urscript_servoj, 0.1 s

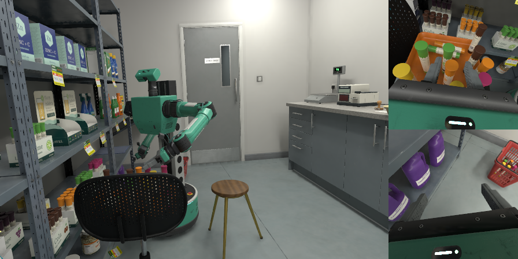R joints -66 7 -13 128 135 107 121, -68 -345 533, -43 -70 -56, -90 32 29, 110. L joints 96 67 -119 64 -8 52 -94, 704 533 805, 57 -68 -47, -77 -64 0, 46. Torso joints 456. Base. Camera 1530 1391 1170, -81 -56 -17, -56 83 -5
servoj([-1.1482, 0.1286, -0.2329, 2.2397, 2.3535, 1.8684, 2.1167]) # right
rq_move(0) # right
servoj([1.6779, 1.1770, -2.0742, 1.1123, -0.1439, 0.9075, -1.6346]) # left
rq_move(148) # left
set_torso([0.456])
set_base([0.000, 0.000, 0.0000])

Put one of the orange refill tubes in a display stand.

servoj([1.6574, 1.1682, -2.0667, 1.1041, -0.1328, 0.9027, -1.6481]) # left
